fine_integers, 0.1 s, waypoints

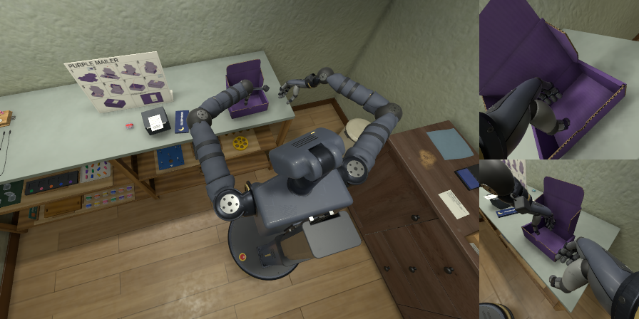R 570 -198 944, -22 45 -86, 90 43 -1, 37, tips 15 21 124, 21 73 126, 4 73 125, -13 73 121, -28 75 109. L 678 -19 873, 1 0 -100, -98 21 -1, 47, tips 15 -16 124, 21 -78 125, 4 -78 125, -12 -79 121, -28 -81 109. Base. Camera -113 254 1810, 42 -14 -90, -27 -96 2
56964,-19840,94357,-14299,-22499,-3790,3684,1479,2105,12394,2085,7292,12550,415,7287,12542,-1263,7295,12133,-2807,7517,10940,67847,-1925,87311,-19724,24420,-78,4681,1487,-1600,12410,2074,-7770,12526,409,-7792,12545,-1232,-7860,12142,-2756,-8060,10947,0,0,0

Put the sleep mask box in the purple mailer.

56950,-19840,94359,-14389,-22423,-3806,3719,1465,2116,12394,2091,7297,12562,408,7293,12550,-1276,7348,12130,-2801,7535,10939,63986,96,91929,-19854,24345,23,4702,1500,-1568,12413,2150,-7739,12500,412,-7758,12477,-1235,-7842,12140,-2814,-8061,10948,-2,0,5
